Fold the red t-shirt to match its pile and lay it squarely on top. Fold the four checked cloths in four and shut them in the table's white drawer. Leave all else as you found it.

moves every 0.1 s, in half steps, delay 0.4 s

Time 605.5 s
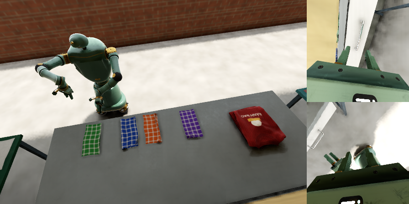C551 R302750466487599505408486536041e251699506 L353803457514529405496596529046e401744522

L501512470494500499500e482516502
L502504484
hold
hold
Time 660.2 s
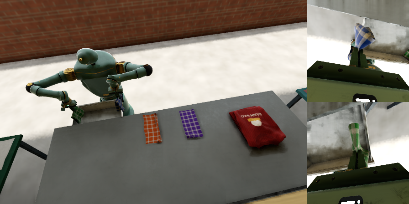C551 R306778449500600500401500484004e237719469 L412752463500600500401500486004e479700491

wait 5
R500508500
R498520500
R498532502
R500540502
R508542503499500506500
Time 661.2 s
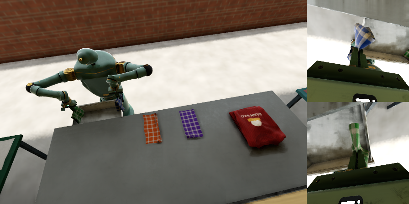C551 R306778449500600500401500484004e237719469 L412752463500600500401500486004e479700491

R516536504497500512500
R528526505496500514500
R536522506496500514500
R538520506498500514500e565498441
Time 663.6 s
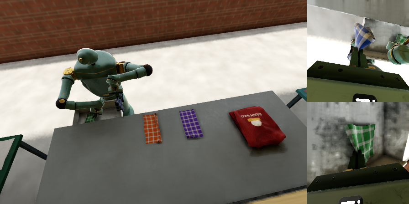C551 R339814454447585492417447486004e308737438 L412752463500600500401500486004e479700491

hold
hold
R500502502500500502500
R500504502499500506500
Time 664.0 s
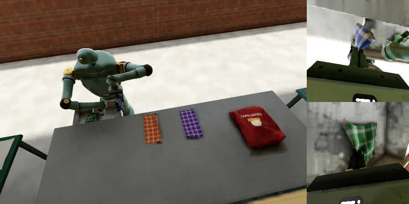C551 R341816454445583492418444486004e310738439 L412752463500600500401500486004e479700491

R502506500497500508500
R506506501497500508500
R504506500499500508500
R502504502499500506500
hold
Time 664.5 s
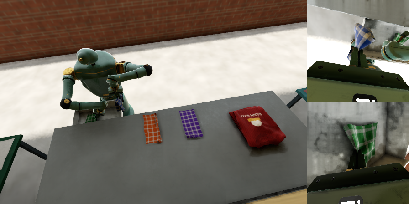C551 R341817454443582492420442486004e313738439 L412752463500600500401500486004e479700491

hold
hold
R500498500500500500510
R500494500500500500525
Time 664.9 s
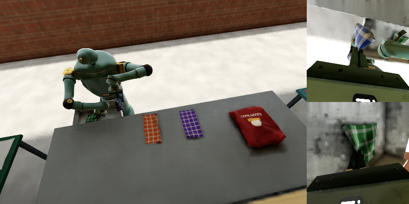C551 R341818454439579491422439487004e316739440 L412752463500600500401500486004e479700491

R498492500
R494492499
R496494500
hold
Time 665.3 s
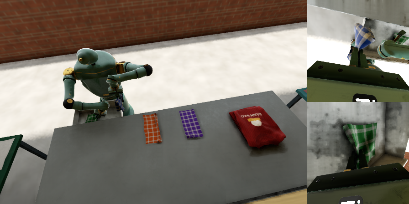C551 R342818454439579491422439487029e316739440 L412752463500600500401500486004e479700491

R500498502
hold
R502498502
R512496503500500498500
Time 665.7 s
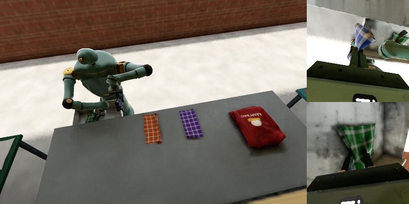C551 R341817454439579491422439487029e315738439 L412752463500600500401500486004e479700491

R526492505501498494500
R536486506502498486500
R540480507503500476500
R536472506503502470500
R530464505505500470505
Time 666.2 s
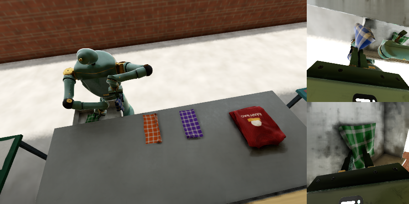C551 R343816454441580491421440486029e316738440 L412752463500600500401500486004e479700491

R514454504505502474500
R500444500503504478503
R490440497502504484500
R486438496501504488503
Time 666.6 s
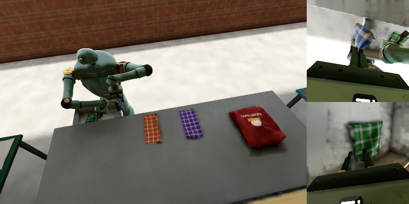C551 R351810455457590493411456485034e311736438 L412752463500600500401500486004e479700491

R482438496501504490500
R480438496501502490503
R478440495501502492500
R479442494501504492503
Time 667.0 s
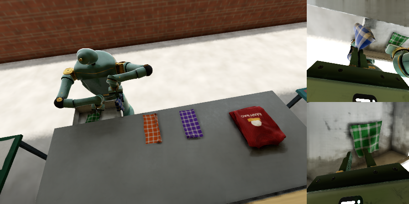C551 R350798455469595495406468487040e300730437 L412752463500600500401500486004e479700491

R477444493501506490500
R473446493501508490503
R467450490499516490500
R465454490499526492500
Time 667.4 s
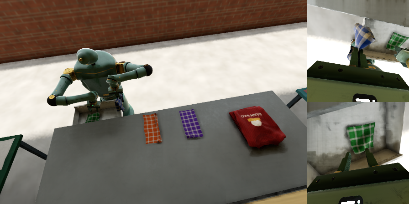C551 R345784454477597496403476489046e290722437 L412752463500600500401500486004e479700491

R459458489499530492500
R453462487499528492504
R449464484499526492500
R449466484499526494500
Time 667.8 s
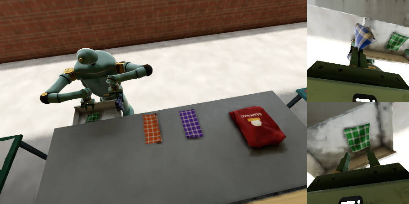C551 R339775452483599498401483500049e278718440 L412752463500600500401500486004e479700491

R448468484499524494500
R446470484499524494504
R446472484499522494500
R446472484498520496500
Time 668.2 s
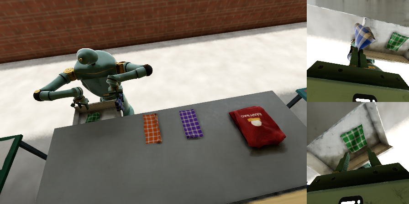C551 R329768449489599500402489519053e263716446 L412752463500600500401500486004e479700491

R446474482498520496500
R444474481499520494503
R444476481499520494500
R446476484498520496500
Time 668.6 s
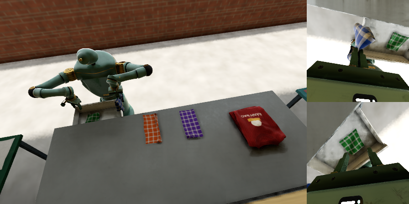C551 R318762445494600500406494535057e250715455 L412752463500600500401500486004e479700491

R455480487500516498500
R467486490500510498500
R483494494
R494498499500502500500
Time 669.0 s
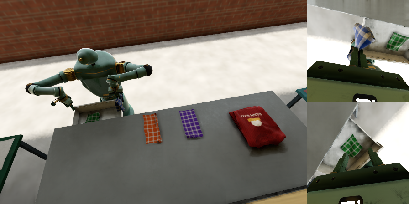C551 R305756441499600500413499549060e240715465 L412752463500600500401500486004e479700491

hold
hold
hold
hold
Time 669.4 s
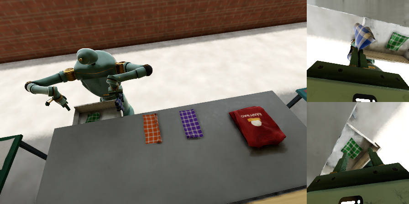C551 R302755440500600500415500552060e237715468 L412752463500600500401500486004e479700491

hold
hold
hold
hold
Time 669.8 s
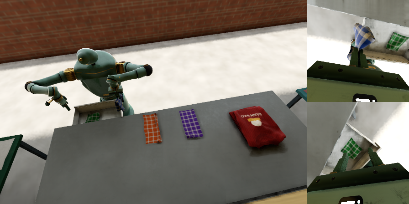C551 R302755440500600500415499552060e237715468 L412752463500600500401500486004e479700491

hold
hold
hold
hold
hold
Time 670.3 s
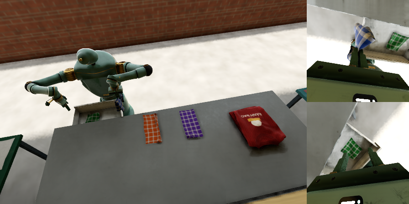C551 R302755440500600500415499552060e238715468 L412752463500600500401500486004e479700491

L490502501
L478504499498498500500
L464510498
L454516499
L452522498500498502500
L456528499
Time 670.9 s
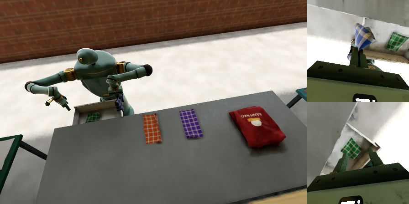C551 R302755440500600500415499552060e238715468 L411753463500600500401500486004e478699489

L464534500500498502500
L471540503
L479546504
L488550503e492538479
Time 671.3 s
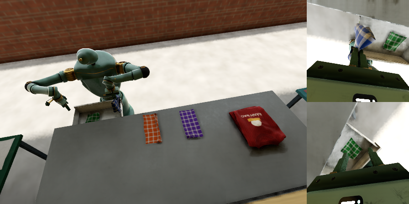C551 R302755440500600500415499552060e238715468 L402757462500600500401500485004e471699482

L494550503e496540483
L496550504e497536488
L496550504e495538487
L498550502
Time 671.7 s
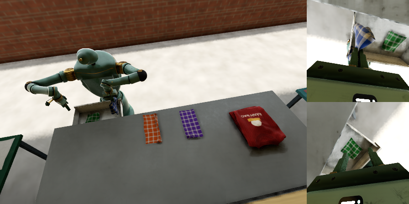C551 R302755440500600500415499552060e238715468 L396766462500600500401500484004e467704476

L498542502
L500528502
R500498502 L500514502
hold
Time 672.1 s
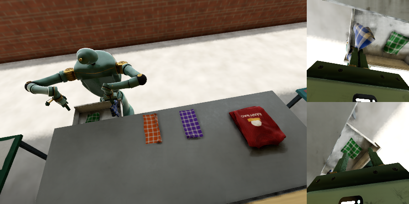C551 R302755440500600500415499552060e238715468 L395778463500600500401500484004e467713473

hold
L500498502
hold
hold
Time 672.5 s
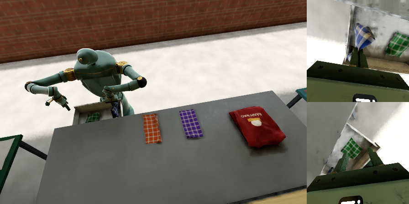C551 R302755440500600500415499552060e238715468 L395782463500600500401500484004e467715473

hold
hold
hold
hold
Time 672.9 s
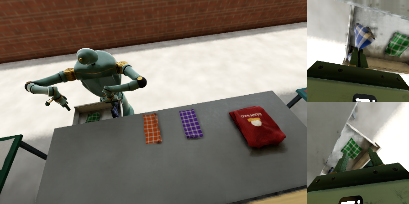C551 R302755440500600500415499552060e238715468 L395782463500600500401500484004e467715473

hold
hold
L502508502500498500500
L504518502500498498500
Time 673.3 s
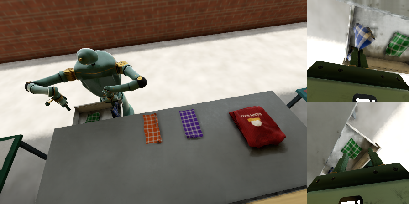C551 R302755440500600500415499552060e238715468 L395782463500600500401500484004e467715473

L498528502501500494500
L490530499501500492500
L478528497501500490500
L468524494501500490500
L464522496501500488500
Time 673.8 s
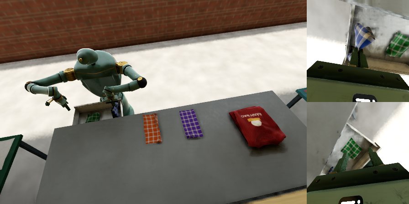C551 R302755440500600500415499552060e238715468 L395785463501600500401501483004e465717472

L464522496501500488500
L466522496502500486500
L468522496502500486500
L468522496502500486500
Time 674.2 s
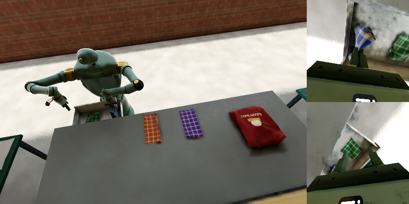C551 R302755440499600500415499552060e238715468 L390791462509600501402509483004e455718465

L468524496502500486500
L468526494502500484500
L470526497502500484500e433518486
L470526497502500484500
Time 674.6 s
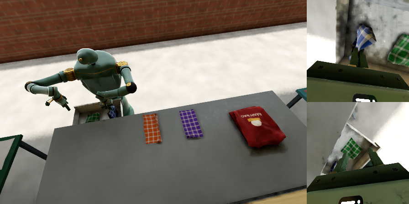C551 R302755440499600500415499552060e238715468 L383796461518598503403518484004e441719459

L472528497502500484500
L470528495502500484500
L472528497502500484500
L472528497502500484500
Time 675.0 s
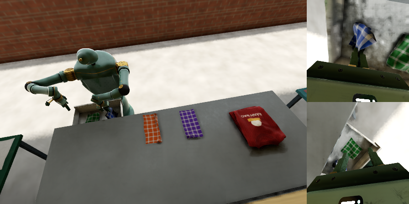C551 R302755440499600500415499552060e238715468 L377801460529596505406530484004e427722456

L472528497500500482500
L472528495500502482500
L474530495502502482500e442542513
L476530497502500482500e448554516
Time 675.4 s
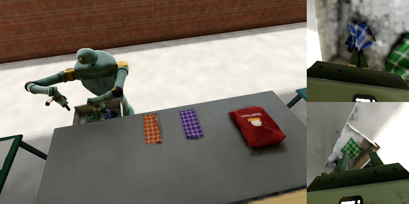C551 R302755440499600500415499552060e238715468 L370808459542591507411542484004e412726456

L476528497502500482500e449556520
L480522498502500484500e461554522
L488516501501500488500e478550518
Le491532509
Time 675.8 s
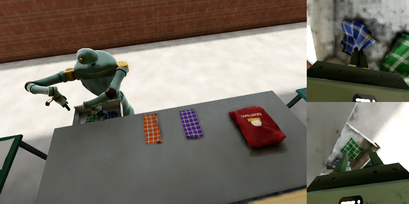C551 R302755440500600500415499552060e238715468 L365814458552585508416553486004e399734459

L498502500
L500498500498502500500
hold
hold
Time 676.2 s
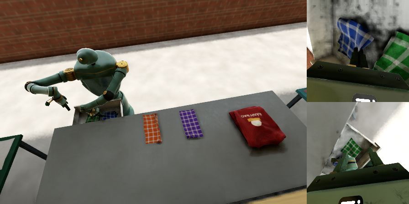C551 R302755440500600500415499552060e238715468 L362818458561579510422562486004e393743462

L500500500
L500500500500500500508
L500498500
L500494502500500500517
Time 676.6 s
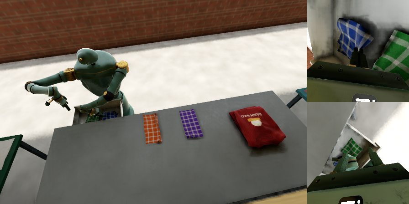C551 R302755440500600500415499552060e238715468 L362818458561579508422562486004e393743462

L504492502
L506492503
L504494500
L502496500
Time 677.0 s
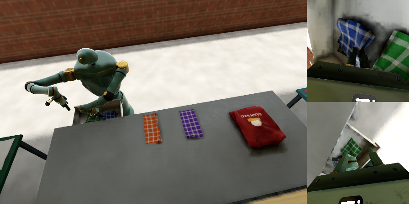C551 R302755440500600500415499552060e238715468 L362818458561579508422562486029e393743462

hold
hold
L488494499500500504500
L474490495501500510500
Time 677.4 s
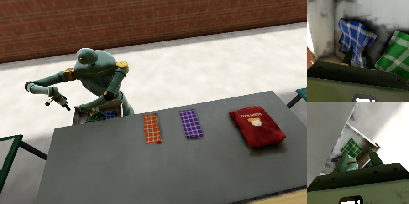C551 R302755440500600500415499552060e238715468 L362817458561579508422562486029e394742462

L466482494500500518500
L464474496497500524500
L470462497495500530500
L478454497495500530506e548480483
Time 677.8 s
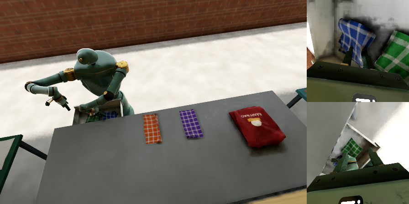C551 R302755440500600500415499552060e238715468 L360816457558581509420559486029e394742462

L492446499495500526500e554478484
L502442500497500522503
L508440501498500518500
L512442503498498516504
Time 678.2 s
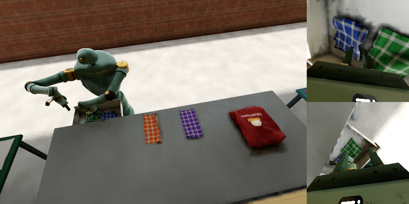C551 R302755440500600500415500552060e238715468 L354808457542591506411542485035e400738459

L514442504498498514500
L516442504498500514503
L516440504498500514500e545472497
L518442504501502512503e544476499
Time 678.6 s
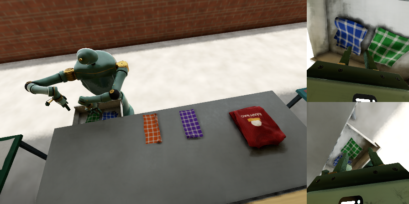C551 R302755440500600500415499552060e238715468 L355796457528596504406529484042e411731456

L520446502501510510500e544478501
L522450501501520508500
L524452499501528508500
L529454497501530508505
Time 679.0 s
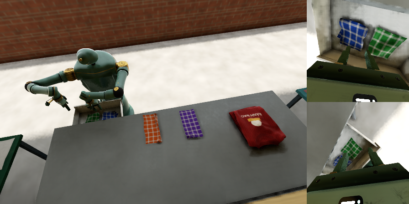C551 R302755440500600500415500552060e238715468 L359783457517598503403518485048e421725456

L533454494501530506500
L537452494503528506500
L539454492503526506500e549494512
L541456491501526506504e549498514
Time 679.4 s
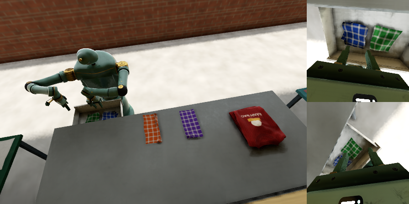C551 R302755440500600500415500552060e238715468 L363774457512599500401512502053e430721457

L541458491501526506500
L541458491501524506500
L541458491501524506500
L541460491501524506503
